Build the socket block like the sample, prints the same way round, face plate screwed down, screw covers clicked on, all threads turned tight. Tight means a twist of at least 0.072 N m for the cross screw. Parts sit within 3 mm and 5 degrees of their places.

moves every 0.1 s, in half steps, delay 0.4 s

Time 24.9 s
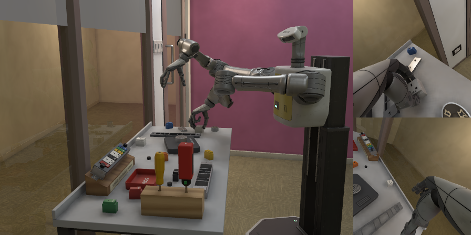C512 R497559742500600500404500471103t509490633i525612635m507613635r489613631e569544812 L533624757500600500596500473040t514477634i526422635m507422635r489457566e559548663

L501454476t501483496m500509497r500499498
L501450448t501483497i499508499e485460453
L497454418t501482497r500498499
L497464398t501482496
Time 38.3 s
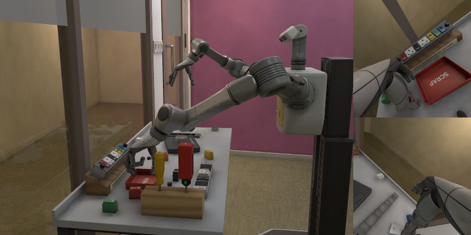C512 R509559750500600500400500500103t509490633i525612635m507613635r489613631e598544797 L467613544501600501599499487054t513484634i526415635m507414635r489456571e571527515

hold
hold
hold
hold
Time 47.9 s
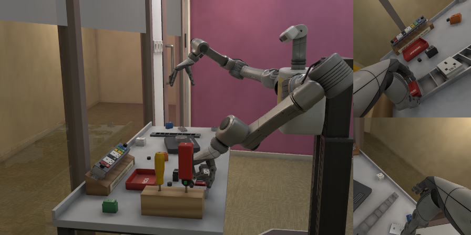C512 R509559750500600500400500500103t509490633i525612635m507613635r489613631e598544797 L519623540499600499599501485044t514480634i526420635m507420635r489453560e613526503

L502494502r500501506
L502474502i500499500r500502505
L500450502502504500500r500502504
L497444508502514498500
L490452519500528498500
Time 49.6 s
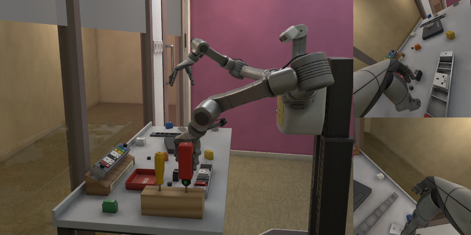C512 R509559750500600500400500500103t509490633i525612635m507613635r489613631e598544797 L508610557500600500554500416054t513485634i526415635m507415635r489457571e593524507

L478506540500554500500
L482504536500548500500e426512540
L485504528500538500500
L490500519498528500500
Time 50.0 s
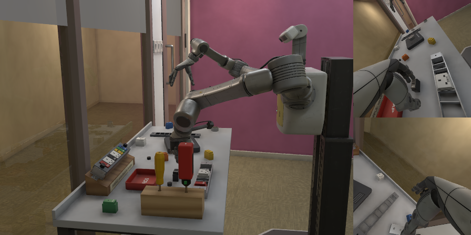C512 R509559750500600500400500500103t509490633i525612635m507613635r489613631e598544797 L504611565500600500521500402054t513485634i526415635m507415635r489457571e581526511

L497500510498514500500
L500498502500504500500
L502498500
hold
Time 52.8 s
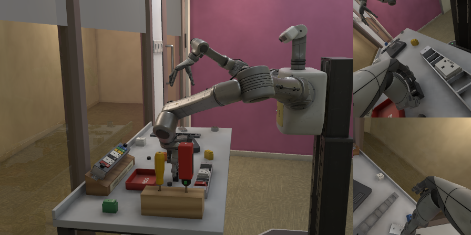C512 R509559750500600500400500500103t509490633i525612635m507613635r489613631e598544797 L498624573500600500482500402043t514479634i526420635m507420635r489457571e562534520

Lt502474493i499513498r500500497
Lt502475494r500500497
Lt502477494m500512496r500500497
Lt501478495i499511498m500511497r500500497
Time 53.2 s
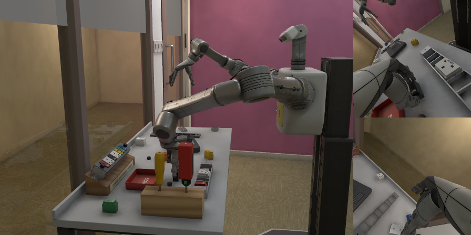C512 R509559750500600500400500500103t509490633i525612635m507613635r489613631e598544797 L498624573500600500482500402041t514478634i525421635m507421635r489457570e562534520

Lt501480495i499510498r500499497
L502494500t501481496i499509498m500510497r500499497
L504474500500496500500t501482496i499508498m500509497
L508452497500490500500t501483496r500499498
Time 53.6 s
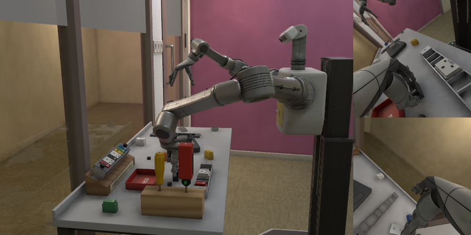C512 R509559750500600500400500500103t509490633i525612635m507613635r489613631e598544797 L498624573500600500482500402040t514477634i526422635m507422635r489457566e562534520

L515448492500476500500t501483497e535468484
L523454488500462500500t501483497i499508499r500498499
L529462485502454502500t501481496
L530468483502450500500t501481496
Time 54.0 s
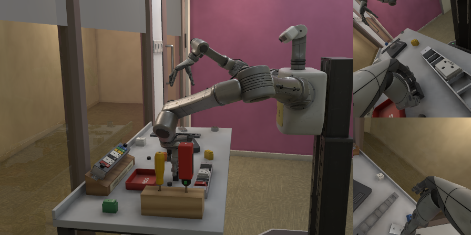C512 R509559750500600500400500500103t509490633i525612635m507613635r489613631e598544797 L498622573500600500483500402040t514478634i526422635m507422635r489456562e563533520

L530472481500450500500t501481496m499509498
L528472481500450500500t501482496
L530474483500448500500t501482496
L530474483500448500500t501483496
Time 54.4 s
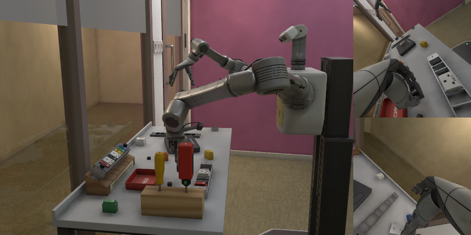C512 R509559750500600500400500500103t509490633i525612635m507613635r489613631e598544797 L502612571500600500507500400040t514478634i525422635m507422635r489454560e574526514

L531476485500448500500t501483496
L530482483500448500500t501484497
L530490483500448502500t501484497m500508498
L530498483500448502500t501483497
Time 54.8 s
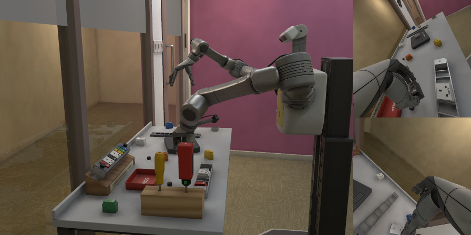C512 R509559750500600500400500500103t509490633i525612635m507613635r489613631e598544797 L508607567500600499543499410040t514478634i525422635m507422635r489453560e590524508

L531504485502448500500t501483497
L529512485502448500500t500483496
L527522485500452502500t500484496
L525526485500456502500t500484497
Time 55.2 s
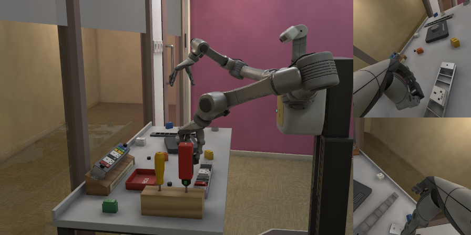C512 R509559750500600500400500500103t509490633i525612635m507613635r489613631e598544797 L515603563500600499577500436040t514478634i525422635m507422636r489453560e607524504

L519528490500466500500t500484497
L513524493500476500500t500483496m499509497
L508516497t500483496
Lt500483496
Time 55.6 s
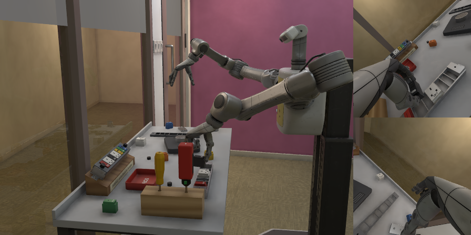C512 R509559750500600500400500500103t509490633i525612635m507613635r489613631e598544797 L520606560500600500593500464040t514478634i525422635m507421636r489453560e612524504

L502498500t500482496
Lt500482496
Lt500481496
L502498500500498500500t500482496
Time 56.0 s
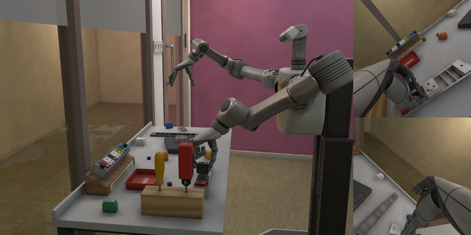C512 R509559750500600500400500500103t509490633i525612635m507613635r489613631e598544797 L523611558500600500598500482040t514478634i525422635m506422635r489453560e612524504

Lt500482496m500509497
Lt500482496
Lt500482496
Lt500482496
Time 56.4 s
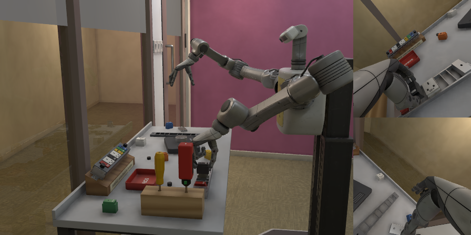C512 R509559750500600500400500500103t509490633i525612635m507613635r489613631e598544797 L523611558500600500598500482040t514478634i525422635m506422635r489453560e612524504

Lt500482496
L500500502496500500500t500482496
L499506506487500495500t500482496
L499510508483500492500t500482496
L499510508481500492500t500482496
L501510506485500495500t500482496
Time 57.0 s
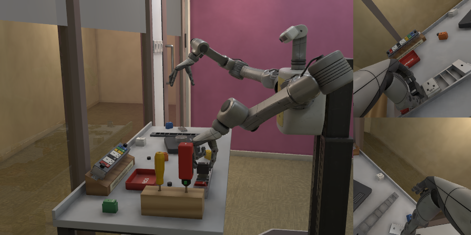C512 R509559750500600500400500500103t509490633i525612635m507613635r489613631e598544797 L523611558500600499598500482040t514478634i525422635m506422635r489453560e612524504

L502514504t500482496
L502516502t499482496
L502512500t499482496i500509498
L502508500t499482496
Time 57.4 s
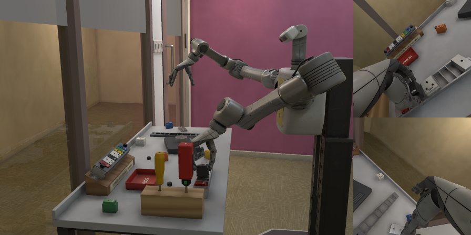C512 R509559750500600500400500500103t509490633i525612635m507613635r489613631e598544797 L522614559505599488598493483040t514478634i525422635m506422635r489453560e605525504

L502506500t499482496
Lt499481496i499508498
L500500502t499481496
Lt499481496
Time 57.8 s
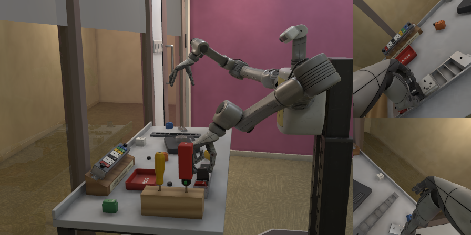C512 R509559750500600500400500500103t509490633i525612635m507613635r489613631e598544797 L522617559505599487598493483040t514478634i526422635m507422635r489453560e602526504

L498498504t499481496
L498498504t499480496m500510497
Lt499480496i499509498
L502500500504500504500t499480496
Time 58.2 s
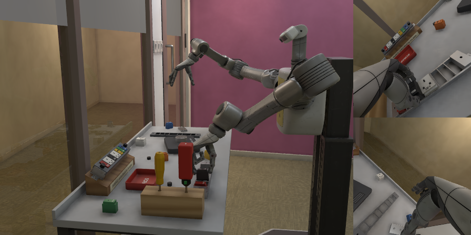C512 R509559750500600500400500500103t509490633i525612635m507613635r489613631e598544797 L522618559505599487598493483040t514478634i526422635m507422635r489453560e601526504

L504504498511500505500t499480496
L503506494515500507500t499480496i499508499m500508498
L503508494515500507500t499480496
L505508493513500505500t499480496i500507499
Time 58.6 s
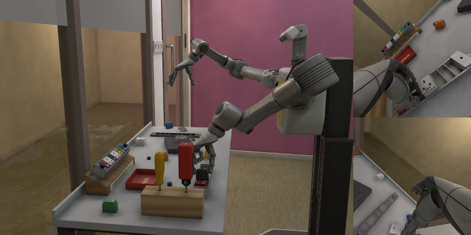C512 R509559750500600500400500500103t509490633i525612635m507613635r489613631e598544797 L522618560505599487598493483040t514478634i526422635m507422635r489453560e601526505

L506510495508500503500t499480496
L504512498506500503500t499481496m499508498
L502510500t499482497
L502508500t499483497
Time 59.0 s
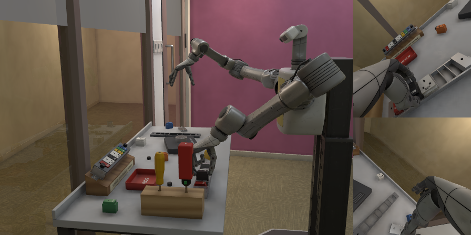C512 R509559750500600500400500500103t509490633i525612635m507613635r489613631e598544797 L522619559501600496598498483040t514479634i526423635m507423635r489453560e604526504

L502506500t499483497i499506499m500507498
L502504500t499483497
Lt499484497
Lt499484497
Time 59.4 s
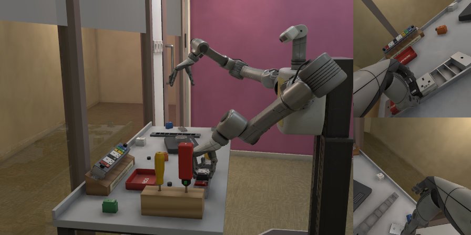C512 R509559750500600500400500500103t509490633i525612635m507613635r489613631e598544797 L522622558499600500599501483040t514479634i526422635m507422635r489453560e605526504

Lt499485497
Lt499485497
Lt499485497
Rr500493501 Lt499485497
Rr499465497 Lt499485497
Ri501500500r500436470 Lt499485497
Rr500443450 Lt499485497
Rr503472448 Lt499485497
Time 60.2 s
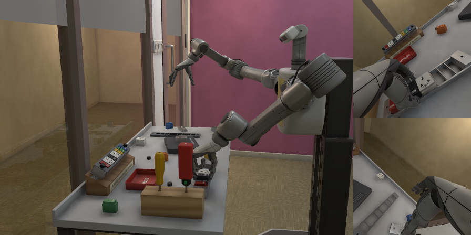C512 R509559750500600500400500500103t509490633i525612635m507613635r489613631e598544797 L522622558499600500598501483040t514478634i526422635m507422635r489453560e605526504

Lt499485497
Rr500501490 Lt499485497
Rr500501497 Lt499485497
Lt499491498i500503499m500504499
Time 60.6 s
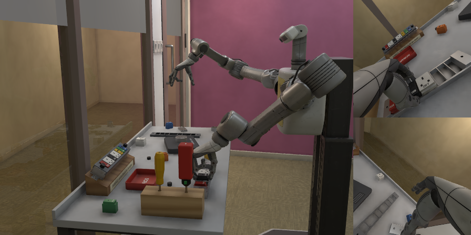C512 R509559750500600500400500500103t509490633i526612635m507613635r488548602e598544797 L522622558499600500598501483040t514478634i526422635m507422635r489453560e605526504

Rr500500499 Lt500499500i500501500m500501500
Lt500501500i500499500m500499500
hold
Lt500501500i500499500m500499500
Li500499500m500499500
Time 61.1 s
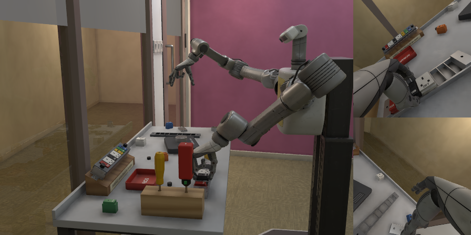C512 R509559750500600500400500500103t509490633i526612635m507613635r489544572e598544797 L522622558499600500598501483041t514479634i526422635m507422635r489453560e605526504

Lt499504500i500496500m500496500
Lt499504500i500494500m500494500r500502505
hold
Lt500501500r500501506
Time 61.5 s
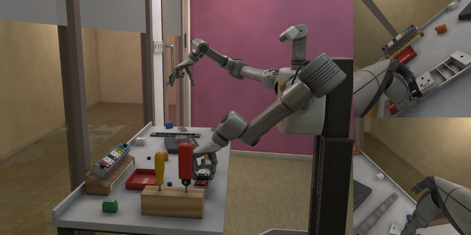C512 R509559750500600500400500500103t509490633i526612635m507613635r489544572e598544797 L522623558499600500598501483045t513481634i526420635m507420636r489453560e605526504

Lr500501506
Lr500501505
L502488502
L502468500t500499500
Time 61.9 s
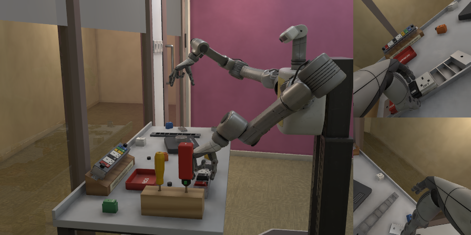C512 R509559750500600500400500500103t509490633i526612635m507613635r489544572e598544797 L522623558499600500598501483054t513485634i526415635m507414636r489455565e605526504

L496450498500502500500r500500501
L483442494500504500500
L462442486500508500500
L441446476500514500500
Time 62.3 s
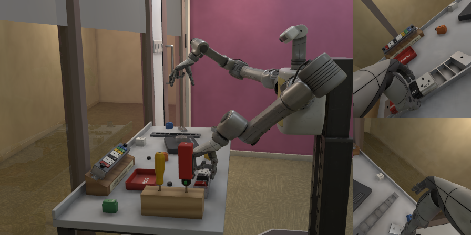C512 R509559750500600500400500500103t509490633i526612635m507613635r489544572e598544797 L522621558499600500598501483054t513485634i526415635m507414636r489456571e605526504

L427452473500516500500
L425454472500516500500
L435458475498514500500
L452466481498510500500
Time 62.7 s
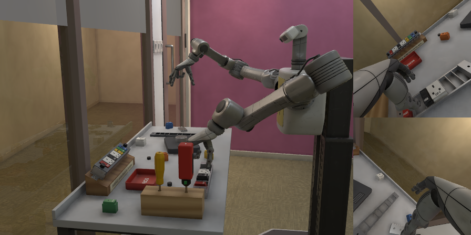C512 R509559750500600500400500500103t509490633i526612635m507613635r489544572e598544797 L517610556500600500598500478054t513484634i526414635m507414636r489456571e609524504

L469478487500506500500
L487488493500504502500
L498496498
hold
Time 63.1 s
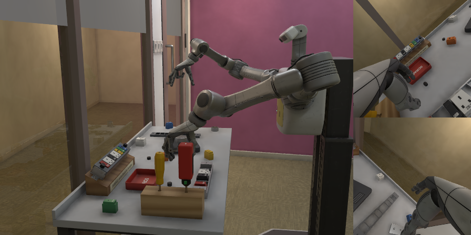C512 R509559750500600500400500500103t509490633i526612635m507613635r489544572e598544797 L502601550500600500595500467054t513484634i526414635m507414636r489456571e603524505

hold
hold
R504500496498500500500
R505504487494498499500
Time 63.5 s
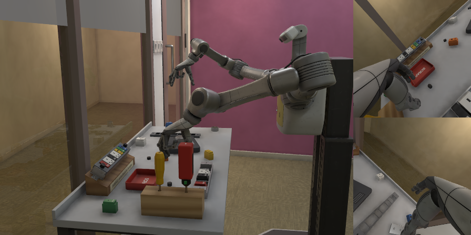C512 R509559750500600500400500500103t509490633i526612635m507613635r489544572e598544797 L498599549500600500594500465054t513484634i526414635m507414636r489456571e600524505

R508510477488496497500e496506498
R511516467481494496500e502508502
R514518456475494495500e502510502
R518520446469494493500e502514502
R522518437463494490500e502516502
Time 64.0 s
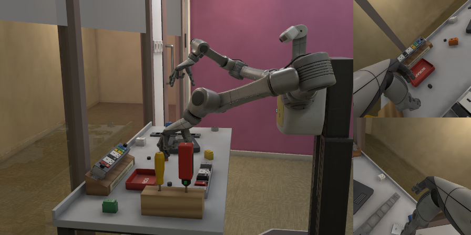C512 R509560748501600497400501499103t509490633i526612635m507613635r489544572e598544797 L498599549500600500594501465054t513484634i526414635m507414636r489456571e600524505

R525516433459494488500e502520502
R529512427450496485500e506520503
R530506422444498482500e509524505
R530498422437502476500e507530505
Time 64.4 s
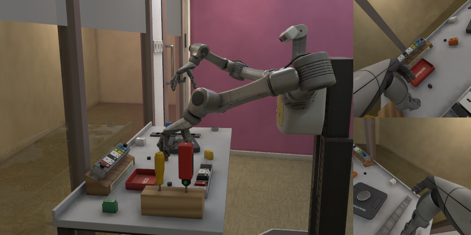C512 R512564737506598479400505494103t509490633i526612635m507613635r489544572e599546798 L498599549500600500594500465054t513484634i526414635m507414636r489456571e600524505

R528488425431506473500e511534505
R523476429424512468500e511534505
R514466442420518462500e513536505
R502458460417524456500e519540506
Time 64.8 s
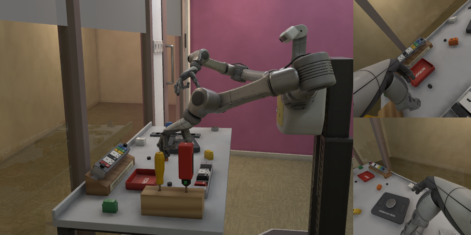C512 R519565718519579441402515488103t509490633i526612635m507613635r489544572e601551799 L498599549500600500594500465054t513484634i526414635m507414636r489456571e600524505

R488450481414530449500e521538506
R475446507413534441500e523536506
R459444532413536433500e523532506
R449442556414536427500e525518507
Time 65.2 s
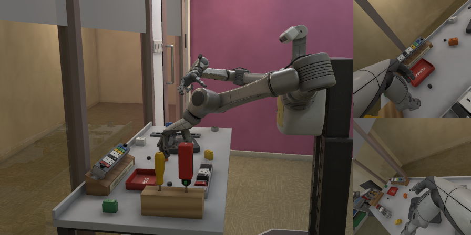C512 R522558705525537410406530487103t509490633i526612635m507613635r489544572e603556800 L498599549500600500594501465054t513484634i526414635m507414636r489456571e600524505

R447440574413532423500e523506508
R451434588413526421500e527496509
R456432597411520421500e527490509
R462430600409514421500e527482509
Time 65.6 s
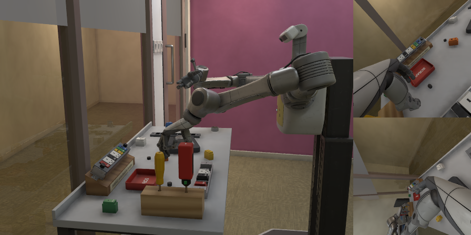C512 R514544707502471404422560480103t509490633i526612635m507613635r489544572e608562801 L498599549500600500594500465054t513484634i526414635m507414636r489456571e600524505

R470434600407506421500e527472509
R478440595406502425500e527468509
R485452586406498427500e529470507
R492466575406494427500e527476505
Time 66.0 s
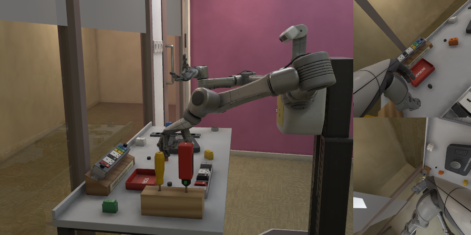C512 R502528727458432440457573447103t509490633i526612635m506613635r489544572e614560803 L498599549500600500594501465054t513484634i526414635m507414636r489456571e600524505

R497478565406490429500e527478505
R499488552408490431500e524476503
R502504538410488431500e522472502
R499526524410488423500e514478501
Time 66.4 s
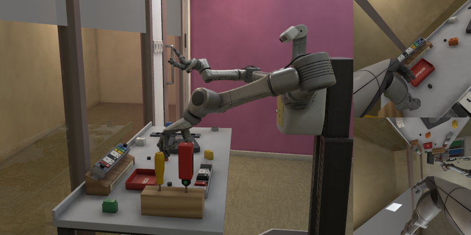C512 R495518748421441485490537408103t509490633i526612635m506613635r489544572e621553805 L498599549500600500594501465054t513484634i526414635m507414636r489456571e600524505

R492566515412492409500e504488500
R484612504427496401500e486502497
R483642496450500403500e472516497
R487646493473502412500
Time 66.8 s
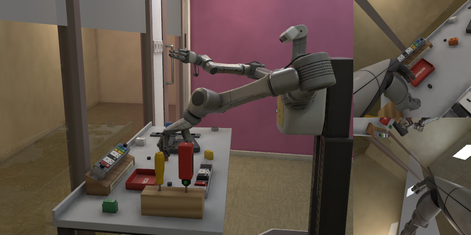C512 R494520759401486503501472404103t509490633i526612635m506613635r489544572e627547806 L498599549500600500594500465054t513484634i526414635m507414636r489456571e600524505

R497638492488502423500
R507628491495502430500
R513614493500504438500e457522490
R520602496504506441500e457522488
